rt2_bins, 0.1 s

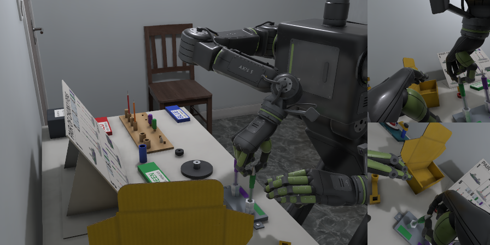R 397 94 121, 1 0 -100, 100 -7 1, 1, tips 17 35 106, 19 57 108, 7 45 63, -10 43 56, -22 42 51. L 397 201 122, 42 -67 -61, -74 14 -66, 96, tips 15 12 123, 21 -106 124, 4 -106 125, -13 -107 122, -28 -104 102. Base. Camera 967 656 600, -51 -76 -40, -83 56 -1

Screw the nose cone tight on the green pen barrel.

0 128 128 128 128 128 92 255 128 128 128 128 128 128 128 128 128 128 128 128 128 128 128 128 128 128 128 128 128 0 128 128 128 128 128 128 128 128 128 128 128 128 128 128 128 128 128 128
